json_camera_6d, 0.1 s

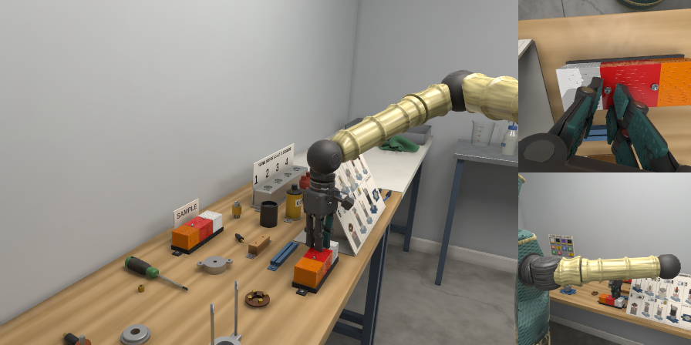R 156 181 1083, -2 95 30, -74 19 -65, 17. Camera 1435, 3 -95 -31
{"arm": {"position": [0.156, 0.181, 1.083], "rotation": [0.672, 0.241, -0.700, -0.740, 0.188, -0.645], "gripper": 0.017}}

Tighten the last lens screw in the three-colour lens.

{"arm": {"position": [0.152, 0.184, 1.078], "rotation": [0.932, 0.132, -0.339, -0.363, 0.276, -0.890], "gripper": 0.017}}
